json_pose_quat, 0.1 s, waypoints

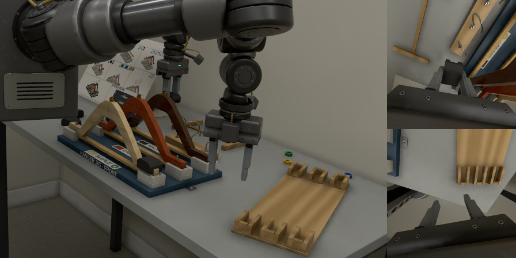R 401 -360 963, 0 0 -100, 74 -67 0, 58. L 539 231 960, 0 0 -100, -87 -48 0, 37. Base. Camera -139 -1176 1359, 46 84 -30, 89 -45 9
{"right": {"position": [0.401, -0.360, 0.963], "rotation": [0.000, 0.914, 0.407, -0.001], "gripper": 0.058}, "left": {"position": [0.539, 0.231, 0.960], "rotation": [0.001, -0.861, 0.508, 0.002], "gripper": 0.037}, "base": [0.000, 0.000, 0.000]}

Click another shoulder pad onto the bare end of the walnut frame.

{"right": {"position": [0.401, -0.360, 0.962], "rotation": [0.000, 0.912, 0.409, -0.001]}, "left": {"position": [0.561, 0.129, 0.983], "rotation": [0.001, -0.852, 0.523, 0.002], "gripper": 0.000}, "base": [-0.001, 0.000, 0.000]}
